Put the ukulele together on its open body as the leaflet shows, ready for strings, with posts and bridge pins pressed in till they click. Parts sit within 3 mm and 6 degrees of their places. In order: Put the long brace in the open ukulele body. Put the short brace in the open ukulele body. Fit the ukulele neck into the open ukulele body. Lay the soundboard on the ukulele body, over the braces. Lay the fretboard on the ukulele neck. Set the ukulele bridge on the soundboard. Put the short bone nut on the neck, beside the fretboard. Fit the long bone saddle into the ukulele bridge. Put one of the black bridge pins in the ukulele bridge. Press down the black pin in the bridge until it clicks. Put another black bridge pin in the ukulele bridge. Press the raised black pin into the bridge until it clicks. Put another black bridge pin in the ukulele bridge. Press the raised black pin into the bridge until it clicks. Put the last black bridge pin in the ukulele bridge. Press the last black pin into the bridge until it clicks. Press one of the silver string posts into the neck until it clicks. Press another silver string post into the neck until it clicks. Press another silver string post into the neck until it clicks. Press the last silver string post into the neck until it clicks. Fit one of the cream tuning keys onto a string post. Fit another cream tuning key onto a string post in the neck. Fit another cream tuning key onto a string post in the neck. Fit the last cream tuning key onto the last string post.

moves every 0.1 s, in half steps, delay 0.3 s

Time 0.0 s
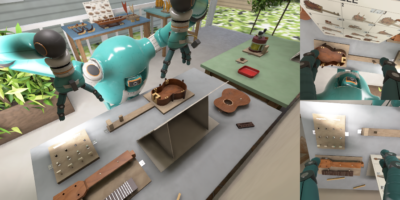C542 R433593348501600499573500568126t500425646i512574647m488574647e364552373 L523577384500600500426500433126t500575645i512426647m488426647e554541449

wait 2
R504504504504498496500
R513510511509496491500e496502502
R522516518516494484500e496502502
R531520523522492477500e492506503
R539520528525492471500e491508505
R546518531528494465500e489512505
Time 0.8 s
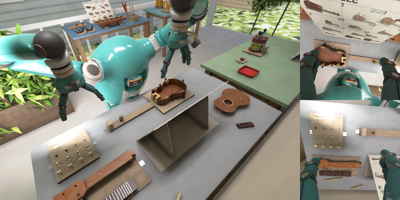C542 R434594349504600502572496569126t500425646i512574647m488574647e364553373 L523577384500600500426500433126t500575645i512426647m488426647e554541449

R554512530529496456500e485514508
R559502525530502450500e485514508
R561494519532508446500e483516508
R561486507530516442500e481520510
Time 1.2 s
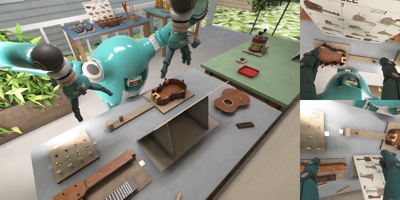C542 R443599355524595521564468570126t500425646i512574647m488574647e362554374 L523577384500600500426500433126t500575645i512426647m488426647e554541449

R559480489528524442500e481522510
R553478470526532445500e483522508
R543478453524538449500
R529486440523544457500
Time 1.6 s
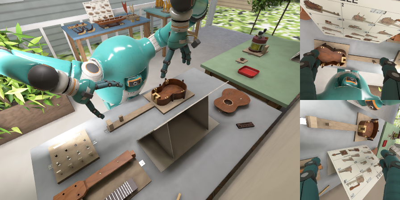C542 R457597360560570538546430555126t500425646i512574647m488574647e359558376 L523577384500600500426500433126t500575645i512426647m488426647e554541449

R516496430522548465500
R505508425521548471500
R496520426518548480500
R488530433519544488500
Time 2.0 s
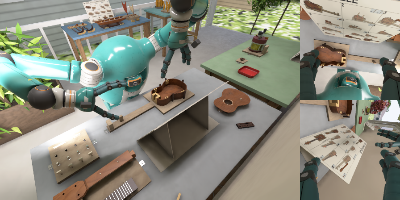C542 R468592350590535527527408529126t500425646i512574647m488574647e355563377 L523577384500600500426500433126t500575645i512426647m488426647e554541449

R483536442517538494500
R481536454514532496500e493510509
R484532466512526499500
R487526477510518501500
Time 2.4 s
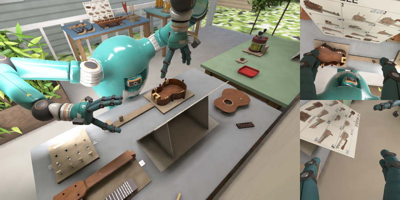C542 R468595333599517498517402507126t500425646i512574647m488574647e352569378 L523577384500600500426500433126t500575645i512426647m488426647e554541449

R492514487506510501500
R498506496
hold
R500500500
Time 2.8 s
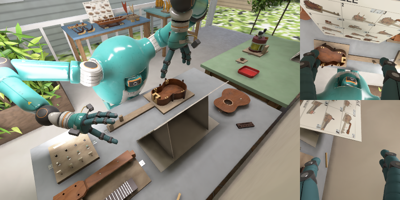C542 R464602324597516480515401494126t500425646i512574647m488574647e351571379 L523577384500600500426500433126t500575645i512426647m488426647e554541449

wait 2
R502498498
R503494492498504500500
R504486483498508498500
R505478475498510496500e503500492
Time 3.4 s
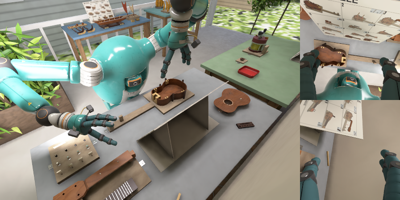C542 R464603324596517479516402492126t500425646i512574647m488574647e351571379 L523577384500600500426500433126t500575645i512426647m488426647e554541449

R506472467498512496500e505498489
R507466459498516496500e507500487
R509460455498520496500e506504485
R509458455500522496500e506504483
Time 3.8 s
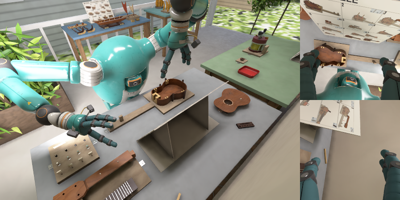C542 R464600320595515474514401493126t500425646i512574647m488574647e351571378 L523577384500600500426500433126t500575645i512426647m488426647e554541449

R509454455502522498500
R507454455504522500500
R508454461508520499500e511506477
R508456469510518501500e511504477
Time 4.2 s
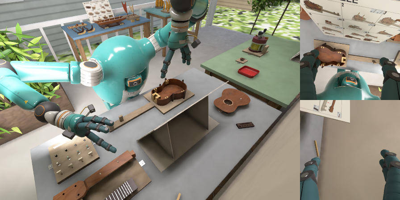C542 R466591310591512461510401492126t500425646i512574647m488574647e352571375 L523577384500600500426500433126t500575645i512426647m488426647e554541449

R512460479515514504500e513504474
R513466488521512508500e515504472
R514482498531512510500e520502467
R512502503540510516500e524500463
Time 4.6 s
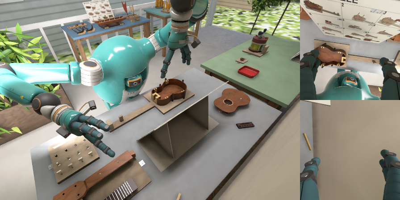C542 R468582302584516448509402485126t500425646i512574647m488574647e355572370 L523577384500600500426500433126t500575645i512426647m488426647e554541449

R508526501541510523500e528500461
R504550498534508532500
R500564496527502543500
R496566498524498548500
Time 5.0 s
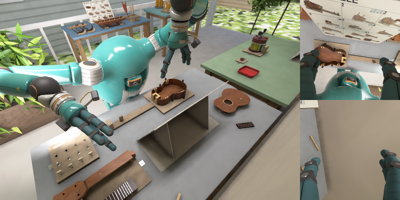C542 R471578300578535447515409462126t500425646i512574647m488574647e359572363 L523577384500600500426500433126t500575645i512426647m488426647e554541449

R493562505522494548500
R489558511522490548500
R486550518521488546500
R484542522521488544500
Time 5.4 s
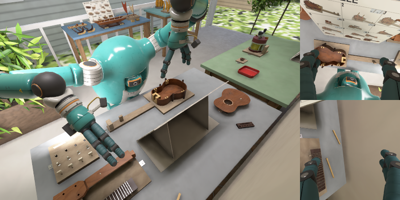C542 R470592300561566457539427443126t500425646i512574647m488574647e368572353 L523577384500600500426500433126t500575645i512426647m488426647e554541449

R485534524521486540500
R485528526522486536500
R483522524520486532500
R484516522517486528500
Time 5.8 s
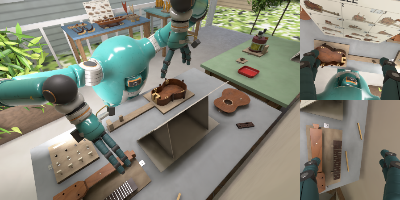C542 R467603304537589474564455438126t500425646i512574647m488574647e378573344 L523577384500600500426500433126t500575645i512426647m488426647e554541449

R486512520515486524500
R488508516512486521500e528512483
R491506511510488517500
R493508507508492513500
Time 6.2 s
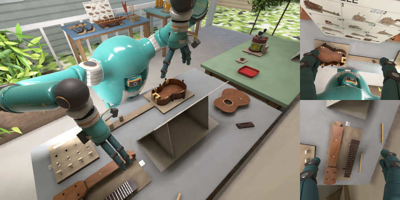C542 R463609310516598491579482441126t500425646i512574647m488574647e387574339 L523577384500600500426500433126t500575645i512426647m488426647e554541449

R496504504503496508500
R498500500500498504500
R498500500
hold
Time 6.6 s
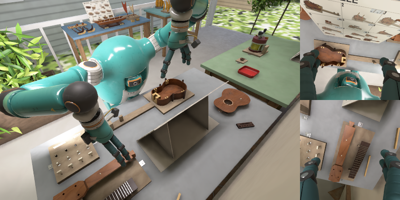C542 R460610313503600500585497448126t500425646i512574647m488574647e392576336 L523577384500600500426500433126t500575645i512426647m488426647e554541449

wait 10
Rt500501500i500499500m500499500
R500496500t500509500i500491500m500491500
R500492500t500512500i500488500m500488500
Rt500511500i500489500m500489500
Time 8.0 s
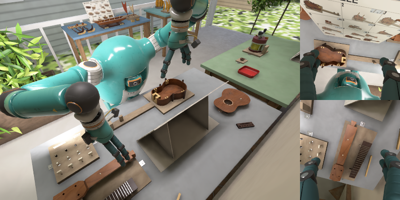C542 R460610313501600500586499449126t500425646i512574647m488574647e392576335 L523577384500600500426500433126t500575645i512426647m488426647e554541449

Rt500508499i500490499m500490499
Rt500506500i500489500m500489500
Rt500506500i500489500m500489500
Rt500506500i500488500m500488500
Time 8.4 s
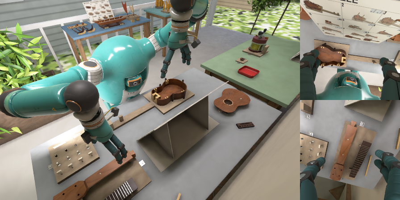C542 R460609313501600500586499449106t500438646i512561647m488561647e393576335 L523577384500600500426500433126t500575645i512426647m488426647e554541449

Rt500507500i500489496m500489496 B500499501
Rt500508500i500488491m500488491 B498495505
Rt500509500i500487485m500487485 B496488512
Rt500509497i500489488m500489488 B495482518
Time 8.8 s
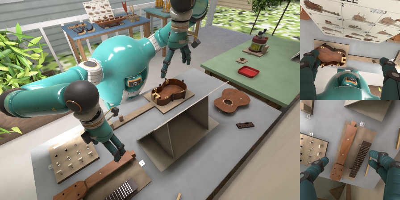C542 R460609313501600500586499449085t500445646i512547647m488547647e393576335 L523577384500600500426500433126t500575645i512426647m488426647e554541449

Rt500509493i500490493m500490493 B494477522
Rt500509489i500490497m500490497 B493473526
Rt500512487i500489499m500489499 B492470531
Rt500510490i500494499m500494499 B491467533
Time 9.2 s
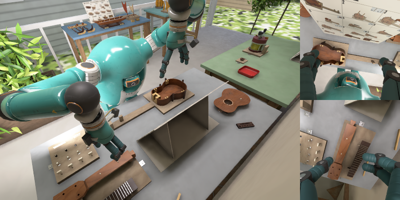C542 R461609311501600500588499452058t500456644i512531632m488531632e393576332 L521577384500600499429500430126t500575645i512426647m488426647e551541450

Rt500508495i500495500m500495500 B491465535
Rt500506498 B491465535
Rt500505500 B491465535
Rt500508500 B491467533
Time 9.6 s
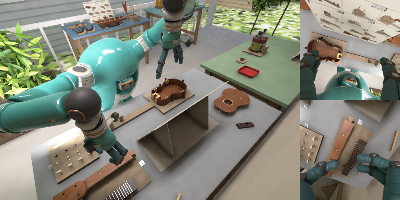C542 R463609306501600500592499461034t500470630i512521630m488521630e393576320 L516577385500600499436500423126t500575645i512426647m488426647e540541453

Rt500504499i500499499m500499499 B492470530
Rt500505498i500496498m500496498 B492474526
Rt500500499i500499500m500499500 B494478522
Rt500503499i500498499m500498499 B495483517
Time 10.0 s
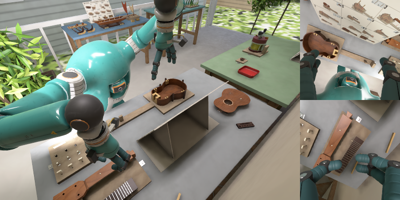C542 R466609300501600500596499471024t500477630i512518631m488518631e395576307 L510577384500600500444500417126t500575645i512426647m488426647e527541455

Rt500501501i500502501m500502501 B497489512
B499495506
hold
hold
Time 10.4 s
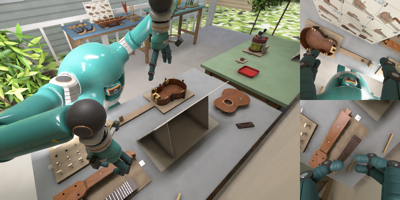C542 R468610297501600500597499477019t500480628i512516630m488516630e397576299 L507577383500600500450500414126t500575645i512426647m488426647e518541455

hold
hold
hold
hold
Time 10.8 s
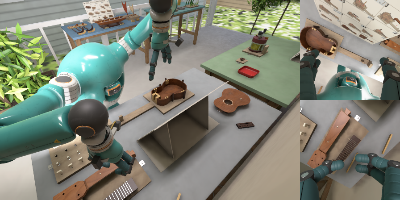C542 R469609297501600500597499477021t500480629i512518630m488518630e397576298 L507577384500600500450500413126t500575645i512426647m488426647e517541455

R500486496500494500500
R499474492500486500500
R499480488500470500500
R496494484500454500500
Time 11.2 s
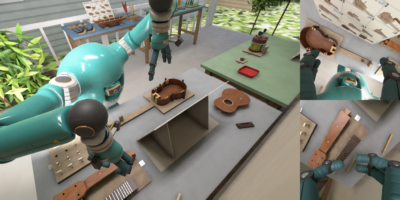C542 R468609297501600500597499478021t500480629i512518630m488518630e397576298 L507577384500600500450500413126t500575645i512426647m488426647e517541455

R495506478500442500500
R495512474500436500500
R493520473500434500500
R493524473498434500500
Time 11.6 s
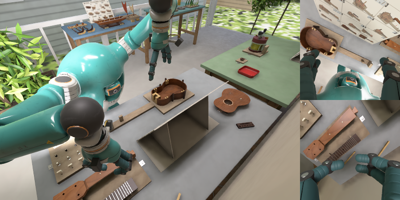C542 R468606294501600500600499505021t500480629i512518630m488518630e398576298 L507577384500600500450500413126t500575645i512426647m488426647e517541455

R493530471498434500500
R495534470500434500500
R492536469500434500500
R492538467500434500500e488500501
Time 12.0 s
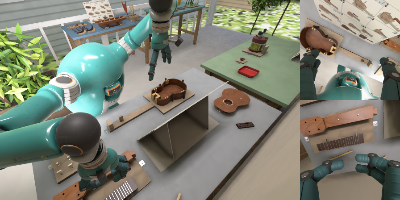C542 R466610288501600500585500552021t500480629i512518630m488518630e397577298 L507577384500600500450500413126t500575645i512426647m488426647e517541455

R492542467500434500500
R494542468500434498500
R492544469500434500500
R492544469500434500500
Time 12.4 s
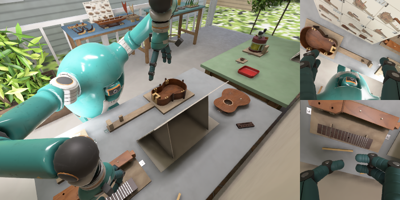C542 R465619281500600500549500587021t500480629i512518630m488518630e395579298 L507577384500600500450500413126t500575645i512426647m488426647e517541455

R494546468500434498500
R493548471500434498500
R493546473498434500500
R495546474498436500500
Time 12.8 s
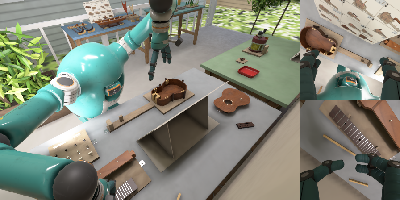C542 R463629274500600501501499600021t500480629i512518630m488518630e393581297 L507577384500600500450500413126t500575645i512426647m488426647e517541455

R495550476500438500500
R493554477500440500500
R494552481500450500500
R496546486500462500500
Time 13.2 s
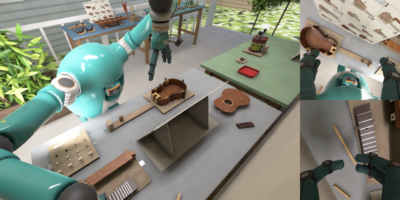C542 R462639268500600500454500589021t500480629i512518630m488518630e393584297 L507577384500600500450500413126t500575645i512426647m488426647e517541455

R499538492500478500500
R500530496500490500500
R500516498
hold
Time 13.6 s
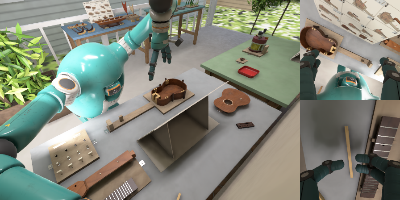C542 R461650264500600500427499568021t500480629i512518630m488518630e394587296 L507577384500600500450500413126t500575645i512426647m488426647e517541455

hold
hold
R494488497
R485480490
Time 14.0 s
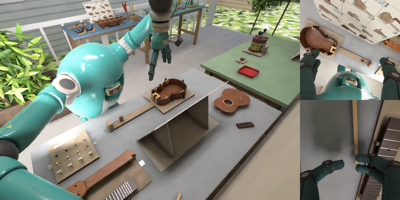C542 R461653264500600500425499566021t500480629i512518630m488518630e395589296 L507577384500600500450500413126t500575645i512426647m488426647e517541455

R467482480500498498500
R452492471
R452500467500498500500
R461510472
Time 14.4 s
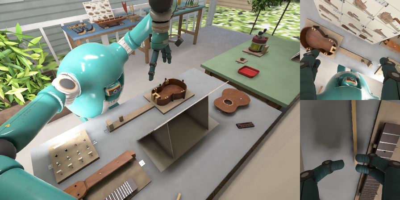C542 R459650262500600500425500566021t500480629i512518630m488518630e393588296 L507577384500600500450500413126t500575645i512426647m488426647e517541455

R476516483
R487516491
R496510496
R498504500
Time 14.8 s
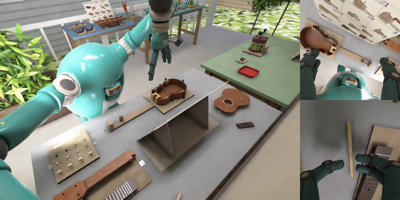C542 R449651256500600500424500565021t500480629i512518630m488518630e388585297 L507577384500600500450500413126t500575645i512426647m488426647e517541455

hold
hold
R500512498
R498524496e504500500
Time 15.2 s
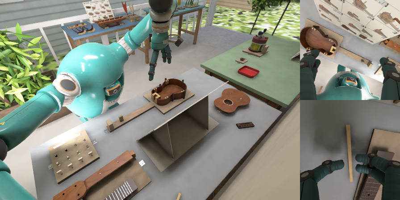C542 R448653255500600500424500565021t500480629i512518630m488518630e388586297 L507577384500600500450500413126t500575645i512426647m488426647e517541455

R498528496
R498522498498500500500
R498522500
R500518500
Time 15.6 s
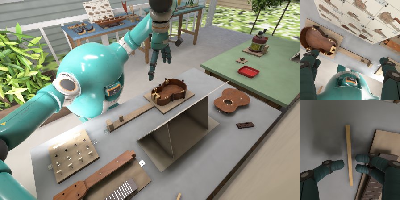C542 R448656255500600500424500565021t500480629i512518630m488518630e388586297 L507577384500600500450500413126t500575645i512426647m488426647e517541455

R500512500
R500504500
Rt500505500i500496500m500496500
Ri500495500
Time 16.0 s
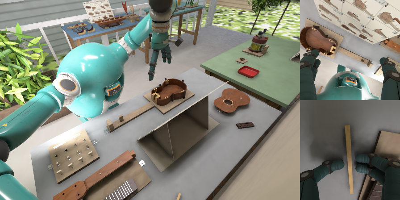C542 R448661255500600500424500565021t500480629i512518630m488518630e388587297 L507577384500600500450500413126t500575645i512426647m488426647e517541455

Rt500505500m500495500
Rt500503500i500495500m500495500
Rt500503500i500495500m500495500
Ri500495500m500495500
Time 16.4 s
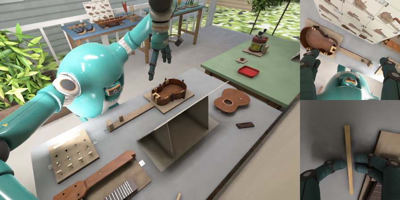C542 R448661255500600500424500565014t500484629i512515630m488516630e388587297 L507577384500600500450500413126t500575645i512426647m488426647e517541455

Rt500503500i500495500m500495500
Rt500499500i500501500m500498500
Rt500501499i500499499m500500499
Rt500502498i500498498m500499498
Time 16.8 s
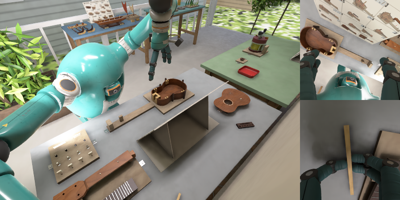C542 R448661255500600500424500565005t500487629i512509631m488510631e388587297 L507577384500600500450500413126t500575645i512426647m488426647e517541455

Rm500499499
Rt500503499i500497499m500498499
hold
hold
R502484500 L507484511500496500500
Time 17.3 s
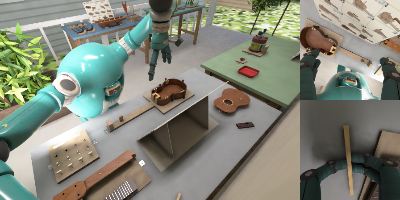C542 R448661255500600500424500565005t500487629i512509630m488510630e388587297 L507577384500600500450500413126t500575645i512426647m488426647e517541455

R502464502m500497499 L517472524500492500500
R505440507 L534478550500480500500
R508422513500502500500 L551494575500470500500
R512402521500506500500 L563510591500466500500
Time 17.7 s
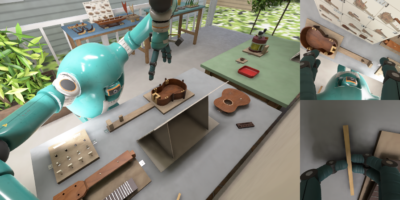C542 R448660255500600500424500565005t500488629i512509630m488510630e388587297 L507576385500600500451500413126t500575645i512426647m488426647e517540456

R518392530500510500500 L566522597500466500500e525516598
R523392544502516500500 L566530597502468502500e519520598
R527400557502522500500 L564534597502470502500e515526595
R531412573502524502500 L565538595500470500500
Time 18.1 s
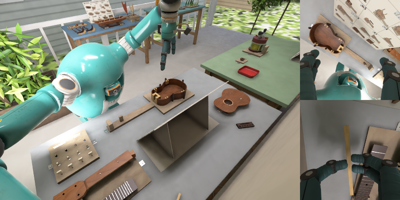C542 R450643258500600499425501567005t500488629i512509630m488509630e387582298 L518574399501600499469499405126t500575645i512426647m488426647e521541470

R534422585502526502500 L565540595500470500500
R535432593500530500500 L563542595502472500500
R536442599500532500500 L563544593502472500500
R534454605502532500500 L561546592502470500500e488534574
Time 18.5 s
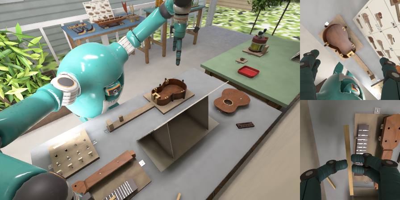C542 R455621270500600500436500577005t500488629i512509630m488509630e388578299 L532581421500600499493499400126t500575645i512426647m488426647e525547492

R533462611504532500500e536492498 L561550592502468500500
R531468613502530500500e542488499 L558552586500470500500
R533474613502530500500 L556558580500470500500
R533480615504530500500 L544558565502474500500
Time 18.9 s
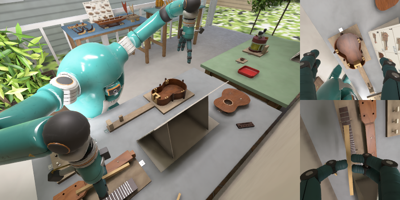C542 R463608292501600499456501590005t500488629i512509630m488509630e393577298 L546591442500600500516500401126t500575645i512426647m488426647e524556510

R533486615504530500500e561484505 L532556547502480498500
R531492615502528502500e564474511 L517544526500488498500
R532496617502528500500e572476516 L508530513
R534500617502528500500e573470522 L505516506
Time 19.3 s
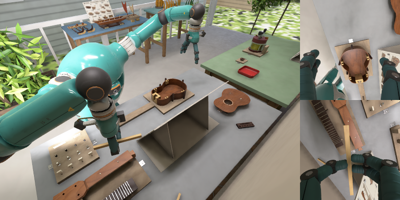C542 R470602317502600500477500597005t500488629i512509630m488509630e404575298 L558604459499600500537500407126t500575645i512426647m488426647e521564522

R535504615502528500500e578470527 L502504500
R537508614502528500500e585474535
R539512614504526500500e589480542
R541516612504526500500e588484548
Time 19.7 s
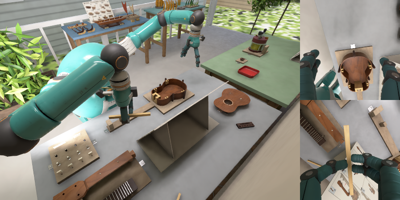C542 R477601343501600500498500600005t500488629i512509630m488509630e420569302 L561611463500600500542500409126t500575645i512426647m488426647e520566525

R543520612502528500500e589486556
R545524610502528498500e588490564
R547528607502526498500e580490569
R548532605502526500500e575494574
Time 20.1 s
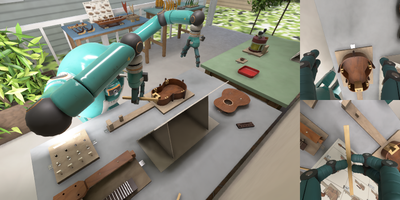C542 R485603368501600501518499598005t500488629i512509630m488509630e439564311 L561611463500600500542500409126t500575645i512426647m488426647e520566525

R550534603502526500500e572500580
R554538600502526498500e566506583
R558544598502528498500e562516585
R561546594502528498500e558526588
